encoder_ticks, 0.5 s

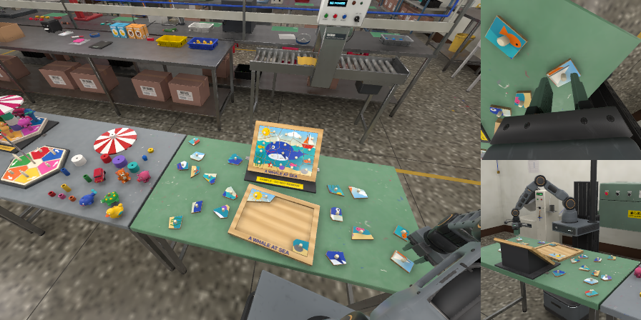R joints 35 45 100 0 35 15, 445 -269 65, 0 0 -100, -76 -66 0, 34. Torso joints 548. Base. Camera 13 197 776, 63 26 -74, 38 -92 0
2445,2561,3184,2043,2446,2213,34,548,0,0,2048

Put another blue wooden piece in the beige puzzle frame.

2447,2606,3189,2042,2398,2211,34,548,0,0,2048
